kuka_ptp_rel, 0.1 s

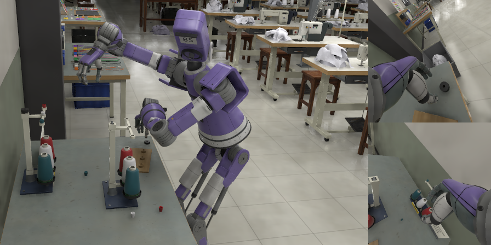R joints 137 41 -78 100 82 -87 48, 540 -110 442, 0 0 -100, 98 20 0, 44, tips 15 17 124, 24 76 126, 6 76 125, -10 40 66. L joints 77 -12 -96 100 40 -64 20, 191 -283 67, 1 0 -100, 6 100 0, 52, tips 15 -13 124, 23 -80 125, 6 -81 125, -10 -40 66. Torso joints 426. Base. Camera 1189 1596 985, -52 -77 -37, -84 53 6

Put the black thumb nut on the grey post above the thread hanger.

R: GRIP(44.8)
L: PTP_REL {A1 -2.67, A2 0.35, A3 0.09, A4 -0.82, A5 -1.54, A6 0.10, A7 -1.45}
L: GRIP(43.4)
L: SET_thumb({thumb_x 0.0, thumb_y -2.6, thumb_z 0.0})
L: SET_index({index_x 0.0, index_y 2.6, index_z 0.0})
L: SET_middle({middle_x 0.0, middle_y 2.6, middle_z 0.0})
